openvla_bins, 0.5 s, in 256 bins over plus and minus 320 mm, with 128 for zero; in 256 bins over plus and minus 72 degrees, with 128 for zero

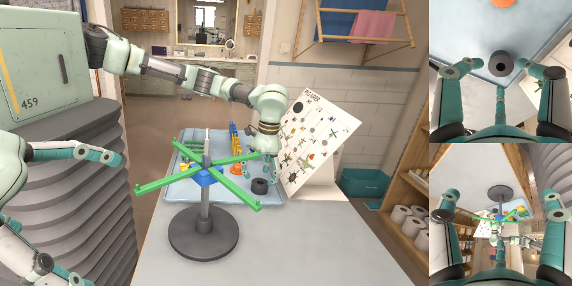R -167 87 274, 26 54 80, -51 -63 59, 142, tips 0 -82 147, 71 41 146, -71 41 146. L 147 100 757, -5 90 43, 49 -35 80, 68, tips 0 42 146, 36 -21 146, -36 -21 146. Base. Camera 471, 5 -90 -43

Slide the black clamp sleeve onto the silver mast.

128 128 128 128 128 128 255 128 128 128 128 128 128 128 128 128 128 139 133 128 128 128 122 128 128 128 128 128 128 128 128 128 128 128 128
